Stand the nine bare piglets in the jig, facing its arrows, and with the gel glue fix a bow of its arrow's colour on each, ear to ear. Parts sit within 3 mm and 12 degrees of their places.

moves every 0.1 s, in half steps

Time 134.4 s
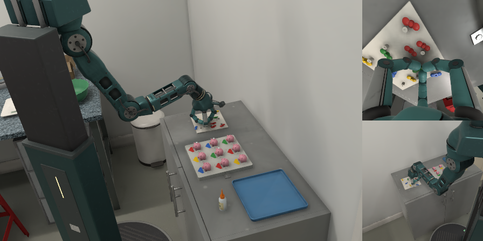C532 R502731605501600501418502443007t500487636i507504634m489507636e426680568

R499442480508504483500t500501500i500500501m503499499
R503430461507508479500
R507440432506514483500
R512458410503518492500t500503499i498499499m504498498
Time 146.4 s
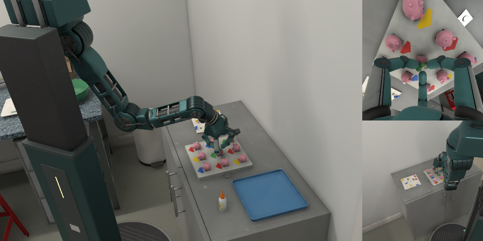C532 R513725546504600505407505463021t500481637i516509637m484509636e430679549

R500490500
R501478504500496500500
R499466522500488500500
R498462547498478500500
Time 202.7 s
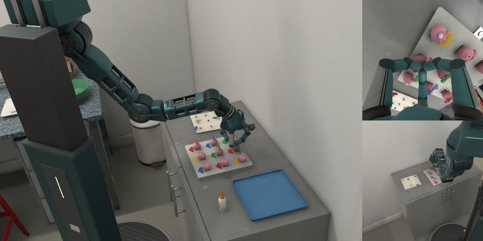C532 R530724550505600500403505475006t500488636i509505635m490506635e444672552

hold
R502494500i499499499
R500488500
R500486500
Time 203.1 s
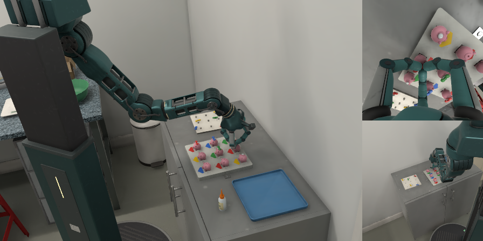C532 R530723550505600500403505475005t500489636i509505635m491505635e444672551

R500488500
R500490500
hold
hold
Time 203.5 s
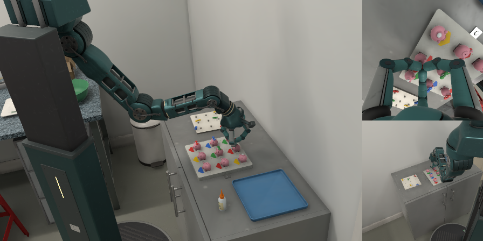C532 R530721550505600500403505475005t500489636i509505635m491505635e444672551

R497492496500496500500
R494484487500494500500
R485484464500488502500
R474490441500480502500
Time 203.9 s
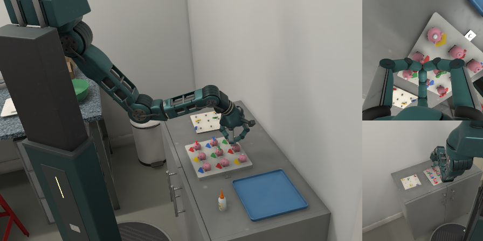C532 R528719547505600500405505471005t500489636i509505635m491505635e444672550

R465494424500474502500
R462496414500472502500
R464498412500472502500
R464500414498472502500
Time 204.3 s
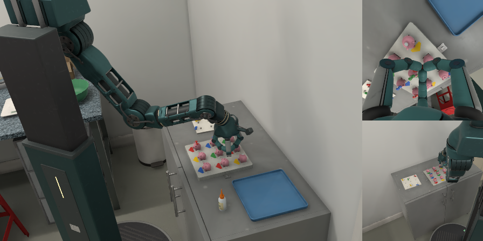C532 R521718530504600501412504452005t500489636i509505635m491505635e441672541

R462502414499472504500
R462504414499472504500
R464514416498472502500
R467526420498472502500
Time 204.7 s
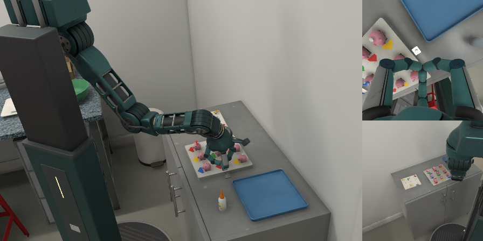C532 R513719512502600500424502435005t500489636i509505635m491505635e441670531

R471544437501474504500
R482556458500478502500
R491560479498484502500
R497552492498488500500
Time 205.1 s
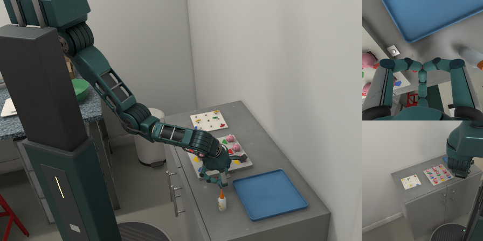C532 R508730502500600501435501424005t500489636i509505635m491505635e443666525

R500536498
R500520500
R498508500t500501500m501500500
Rt500499500i501500500m499500500
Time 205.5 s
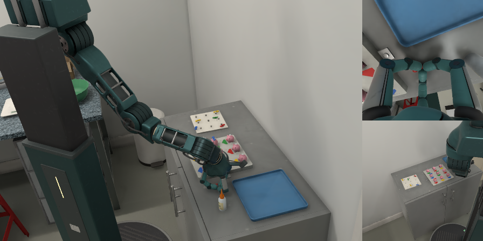C532 R508735502500600500438500422005t500489636i509505635m491505635e443665524

Rt500498500i501501500m499501500
Rt500497500i502501500m498501500
Rt500497500i503502500m497502500
Rt500495500i505503500m495503500
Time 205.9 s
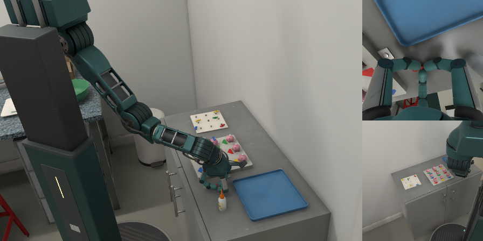C532 R508735502500600500437500422010t500486636i511506635m489506635e443665524

R500500500t500495500i505503501m495503501
hold
Ri502501501
hold
hold
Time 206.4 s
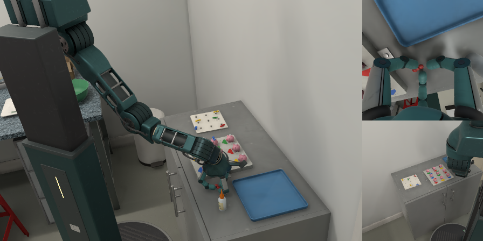C532 R508735502500600500437500422020t500481636i516509636m484509636e443665524

R500492500
R500486500500502500500
R499484504500514500500
R495488507500528502500
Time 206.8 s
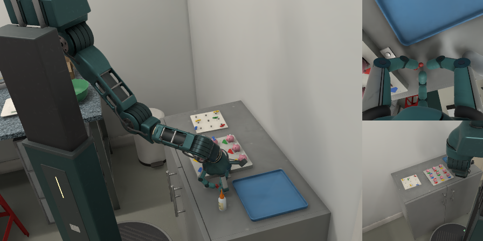C532 R508733502500600500434500425020t500481636i516509636m484509636e442667525

R491490509500544502500
R491494511500552500500
R493496511500544498500
R495496507500528500500
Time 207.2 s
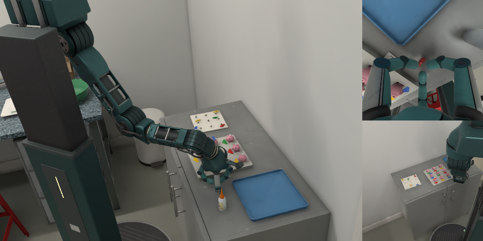C532 R507732504500600500414500450020t500481636i516509636m484509636e436673530

R498498502500514500500
hold
hold
hold
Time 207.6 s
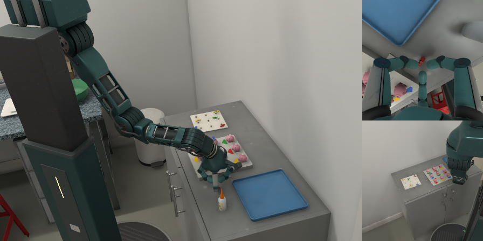C532 R507731504500600500411500455020t500481636i516509636m484509636e435673531

R500506500500496500500
R500512500500494500500
R500516500
R500518500
